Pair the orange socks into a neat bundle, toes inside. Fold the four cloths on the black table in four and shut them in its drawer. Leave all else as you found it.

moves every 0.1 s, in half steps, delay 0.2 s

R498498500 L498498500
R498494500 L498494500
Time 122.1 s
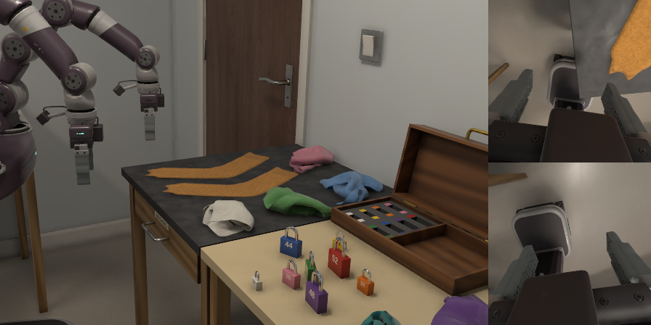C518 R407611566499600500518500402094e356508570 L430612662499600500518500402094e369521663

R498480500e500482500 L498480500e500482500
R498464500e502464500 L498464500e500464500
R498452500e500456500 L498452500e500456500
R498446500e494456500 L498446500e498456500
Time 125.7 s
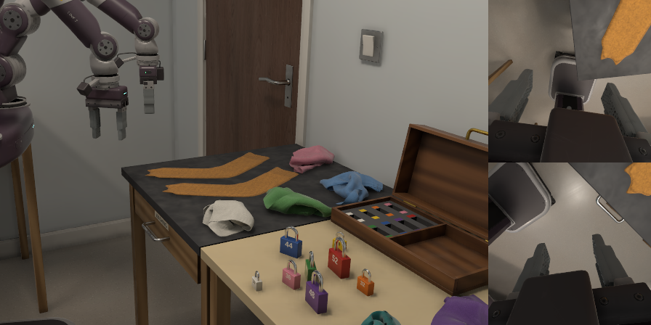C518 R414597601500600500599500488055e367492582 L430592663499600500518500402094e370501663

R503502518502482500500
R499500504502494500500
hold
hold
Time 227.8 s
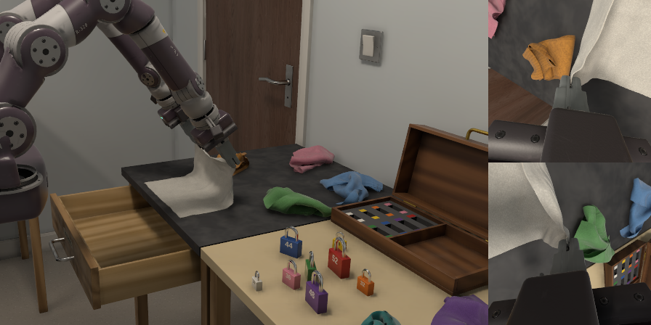C518 R494606578547585525575447540002e430507534 L468606628547585525425553460002e394507600

R442540466 L436540468
R442548466 L438546468
R446548469 L444548468
R454544473 L450546473
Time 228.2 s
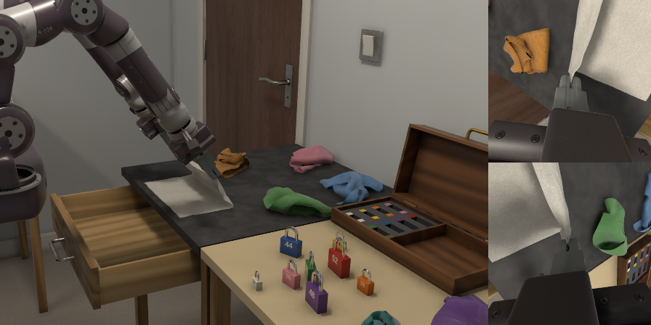C518 R481614570549583526574445539002e417515525 L453614621549583526426555461002e379514594

R461540478 L457542477
R465538482e483526487 L465536482e481524491
R469534484e492508498 L469534484e486520493
R475532486e502500502 L475532486e492520496
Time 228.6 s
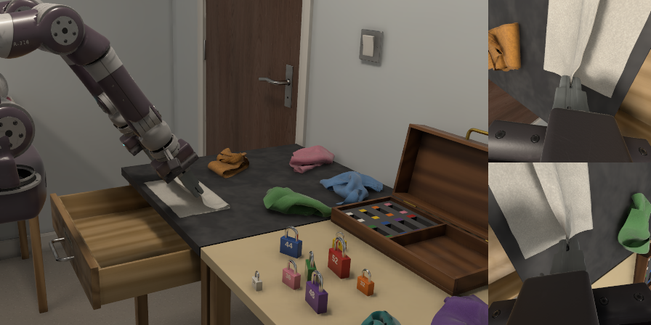C518 R474622566548584526574445539002e411521521 L445622617548584526426555460002e373521591

R483528491500500502500 L483526491
R490518495 L488516493
R496504498
Re491508491 Le500500500
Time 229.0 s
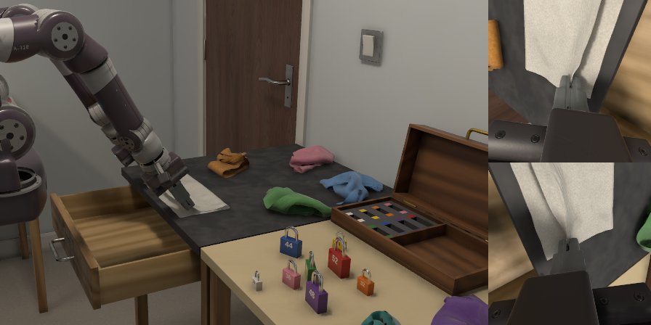C518 R469629564548584526574446539002e411525521 L440629614548584526426554460002e370525590

hold
hold
hold
R493500492 L494500498
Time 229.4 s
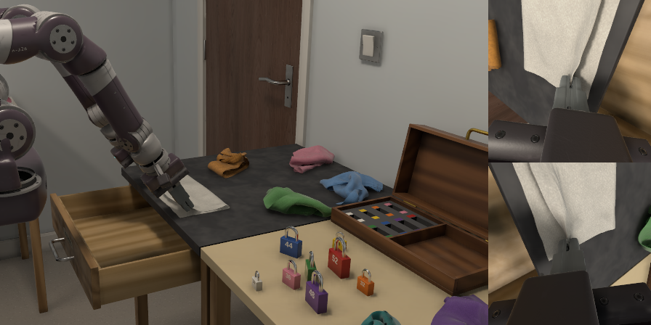C518 R469629563548584526574446539002e410525521 L440629614548584526426554460002e371525590

R489500487500500500518e496496496 L490500493500500500518
R489498489e500490500 L491498491
R490494493500500500506e502488502 L490494493500500500509
R487488491498500504500e506474506 L486488495498500504500e500494500
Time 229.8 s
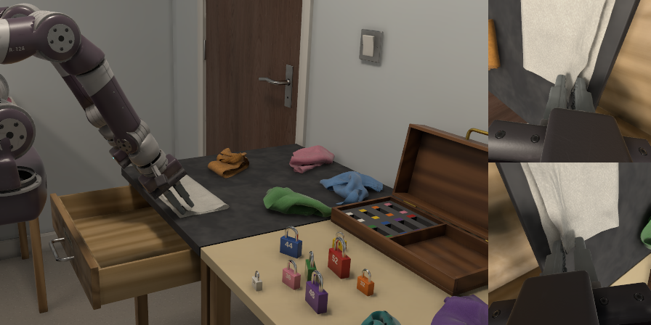C518 R467629562548584526574446539020e409525520 L439629613548584526426554460020e370525590

R481480489496500508500 L480480493496500508500
R477474485493500510500 L475472490493500512500
R475466482493500512503 L472466492493500512503
R477464483493500512500 L476464493493500512500
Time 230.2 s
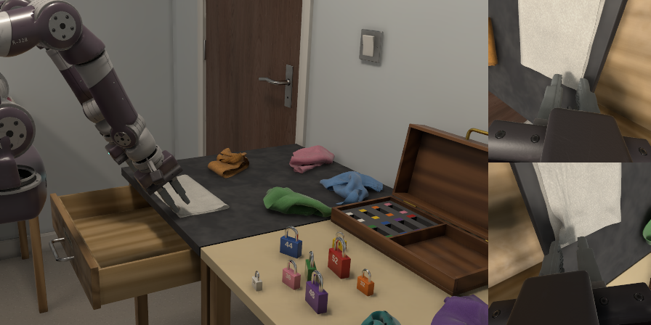C518 R464625559544587523576450541022e410516521 L435625612544587523423549459022e371517590

R485464485493502512503 L482466495493500512503
R493468488495508514500 L488468499493496512500
R497476490499516516500 L494474502491492511500
R498482492499518514500 L496480504491492509500
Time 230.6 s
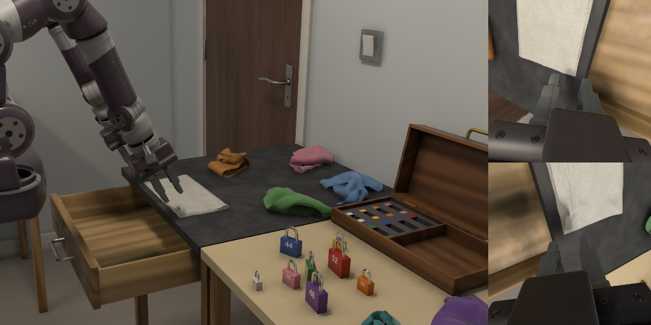C518 R460618556537591520581458541028e412507523 L431618611537591520420542456028e374508591

R500484494499516512500 L496484506494492508500
R500484494499512510500 L494486506494492508500
R498490496500508506503 L494490504496496506503
R498498498500504502500
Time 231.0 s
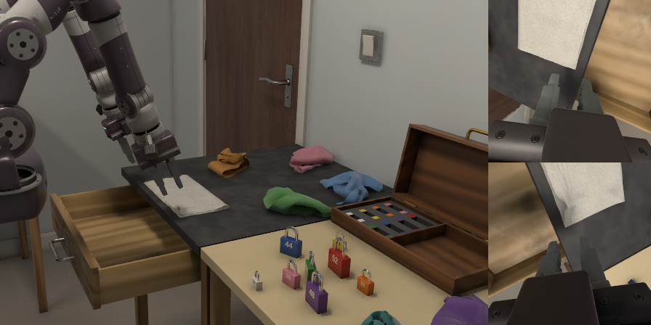C518 R460614555530594515589467531028e419498527 L430614612530594516421534449028e381499594

hold
Le492504498
Le488508497
Le486510495
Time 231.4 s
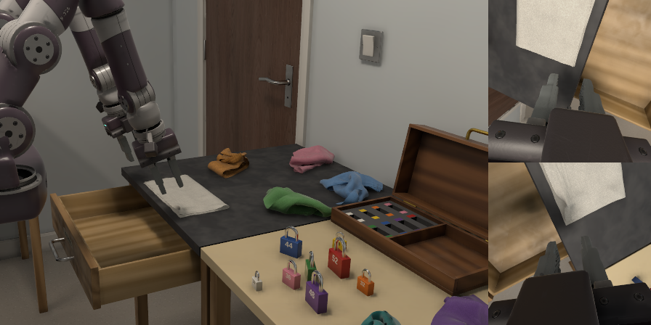C518 R460613554529595514590468529031e420496527 L430613612528595515421532448031e383496595

Le480512495
Le474516492
Le474516492
Re496504496 Le474516492
R500498500e492506494 Le474516492
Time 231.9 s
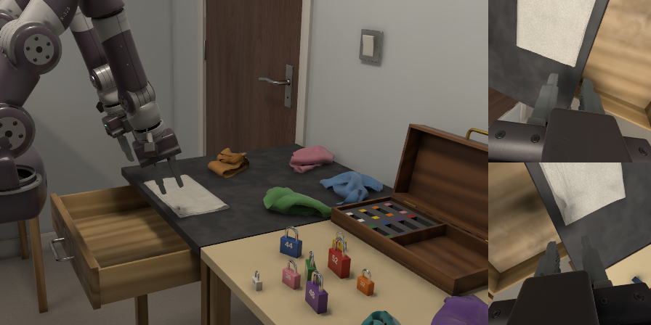C518 R460614554529595514590468529031e420496528 L430613612528595515421532448031e383496595

Re491508491 Le474516492
Re492506494 Le490508497
Re489508489 Le474516492
hold
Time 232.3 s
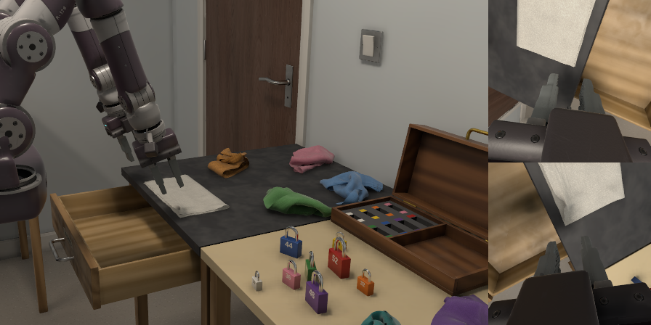C518 R460614554529595514590468529031e419497526 L430613612528595515421532448031e382497595

R498498498
R502490496500508506500e502494496 L498490506496496504500
R504484494499518512504 L493484514491490509504
R506480494499520514500 L491482517491488511500
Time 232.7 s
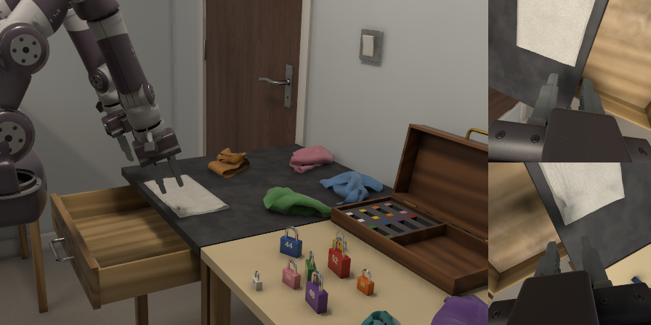C518 R460613554528595514590469529031e418498525 L430613612528595515421532448031e380498594

R508482495499520516500 L491484517489490511500
R504486496501514512500 L491486511
L496492502498498502500
R498498498500502500500
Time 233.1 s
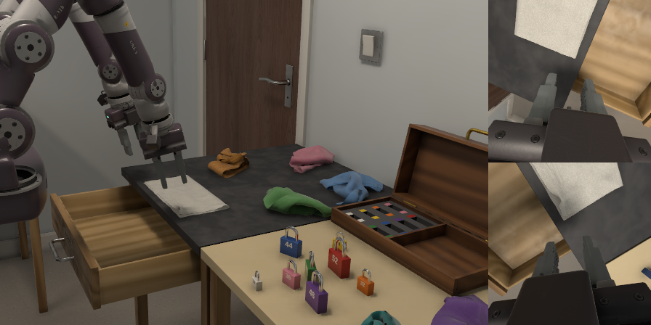C518 R462610553520597510596479516035e419496525 L429610616519598511423522440035e381495597

hold
L498500500
hold
hold
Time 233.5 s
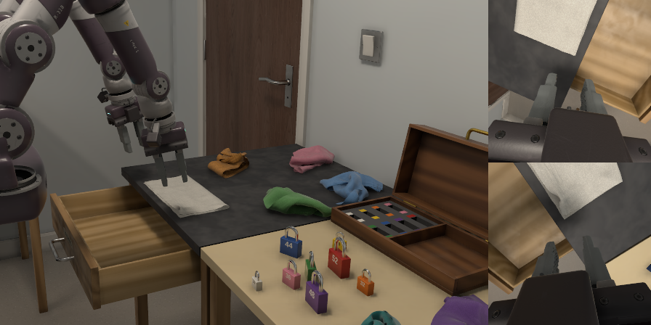C518 R462609553518598510597481513035e420495524 L428609616518598510423521439035e380495597

R518496507504512498500 L506498502498486500500
R537492516508524498500 L514500505494472502500
R545492519510528499500 L516504505494468502500
R545492519510530499500 L516504505494466502500
